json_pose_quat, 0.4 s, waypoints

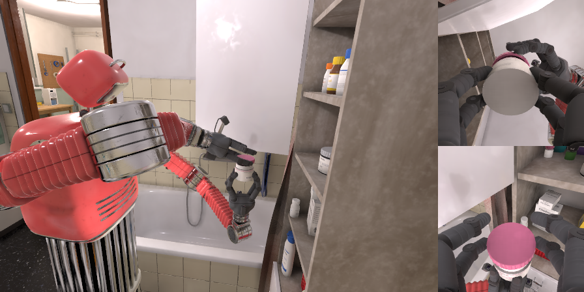R 517 107 251, 80 46 -38, 50 -87 0, 49, tips 19 -32 147, 18 32 146, -18 37 147, -18 -37 147. L 515 106 179, 0 0 100, -98 -19 0, 41, tips 19 28 146, 18 -29 146, -18 -29 146, -18 29 146. Camera 521 -605 487, -13 95 -29, 99 14 4
{"right": {"position": [0.517, 0.107, 0.251], "rotation": [0.144, -0.802, -0.214, -0.539], "gripper": 0.049, "thumb": [0.019, -0.032, 0.147], "index": [0.018, 0.032, 0.146], "middle": [-0.018, 0.037, 0.147], "ring": [-0.018, -0.037, 0.147]}, "left": {"position": [0.515, 0.106, 0.179], "rotation": [0.638, 0.000, 0.000, 0.770], "gripper": 0.041, "thumb": [0.019, 0.028, 0.146], "index": [0.018, -0.029, 0.146], "middle": [-0.018, -0.029, 0.146], "ring": [-0.018, 0.029, 0.146]}}

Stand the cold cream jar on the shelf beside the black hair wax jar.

{"right": {"position": [0.517, 0.106, 0.241], "index": [0.018, 0.032, 0.147], "middle": [-0.018, 0.002, 0.137], "ring": [-0.018, -0.003, 0.137]}, "left": {"gripper": 0.027, "thumb": [0.018, -0.006, 0.130], "index": [0.021, 0.020, 0.118], "middle": [-0.016, 0.021, 0.118], "ring": [-0.016, -0.020, 0.118]}}
